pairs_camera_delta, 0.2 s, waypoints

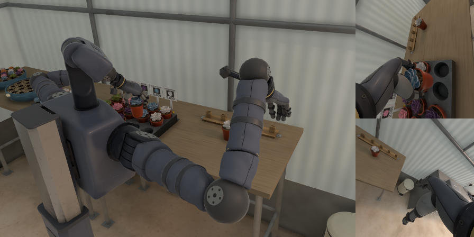R 258 14 936, 6 87 49, 69 -39 61, 96, tips 15 -12 123, 21 106 124, 4 106 125, -13 107 122, -28 104 102. L -203 -68 1562, 1 70 71, -99 12 -10, 62, tips 15 -8 124, 24 -84 125, 6 -85 125, -10 -43 56, -22 -42 51. Base. Camera 875, -6 -87 -49

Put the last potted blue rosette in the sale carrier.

R: position x=+0 y=+0 z=+0 thumb thumb_x=+0 thumb_y=+0 thumb_z=+0 | L: position x=-30 y=+18 z=+21 rotation rx=-0.1 ry=-0.1 rz=+0.2 grip=-15 thumb thumb_x=+0 thumb_y=-13 thumb_z=-1 index index_x=+0 index_y=+7 index_z=-1 middle middle_x=+0 middle_y=+7 middle_z=-1 ring ring_x=+0 ring_y=+0 ring_z=+0 little little_x=+0 little_y=+0 little_z=+0 | base forward=+0 left=+0 turn_left=+0.0
